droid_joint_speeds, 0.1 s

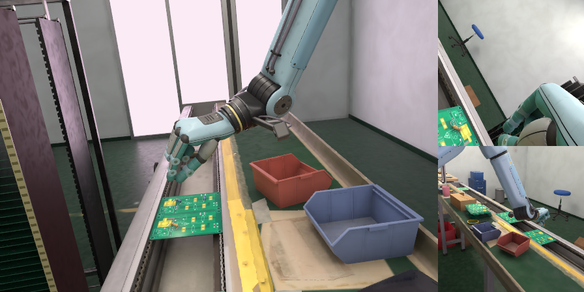R joints -51 49 -14 107 -32 -51 6, 733 473 79, 40 40 -82, 15 86 49, 0, tips 15 39 125, 16 56 126, 6 44 66, -10 41 59, -21 40 54. Torso joints 565. Camera 272 809 302, 68 -67 -30, -72 -69 -10

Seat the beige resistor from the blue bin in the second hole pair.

[-0.07, -0.01, 0.09, 0.10, 0.72, 0.06, 0.08, 1.00, 0.000, 0.000, 0.000, 0.000, 0.000, 0.000, 0.000, 0.000, 0.000, 0.000, 0.000, 0.000, 0.000, 0.000, 0.000, 0.000]
